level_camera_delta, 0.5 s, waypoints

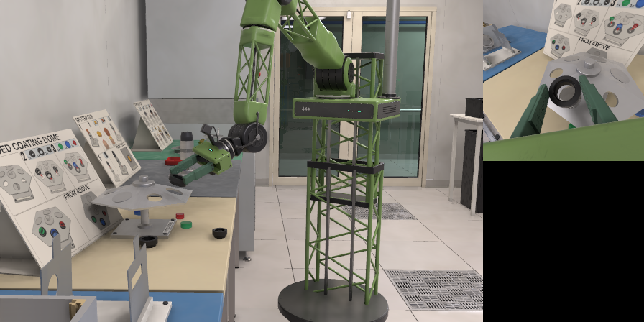R -167 266 1348, -76 36 -53, -62 -20 76, 54. Base. Camera 417, 0 16 99, 100 0 0

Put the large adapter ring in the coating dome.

R496511501500500501491 B500500500
